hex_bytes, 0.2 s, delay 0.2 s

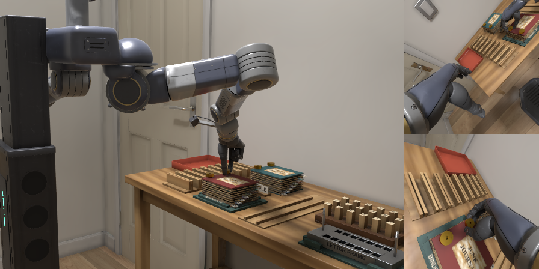R 85 368 1411, 0 100 0, 27 0 96, 18, tips 15 29 124, 24 63 126, 6 62 125, -10 43 56, -22 41 51. L -266 184 1586, -10 99 -7, -92 -12 -37, 96, tips 15 12 123, 21 -106 124, 4 -106 125, -13 -107 122, -28 -104 102. Base. Camera 443, 0 18 98, 100 -2 0

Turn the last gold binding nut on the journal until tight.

7FF80C8017FF805C96F78800800800800800800800800800800800800800800800800800800800800800000800800800800800800800800800800800800800800800800800800
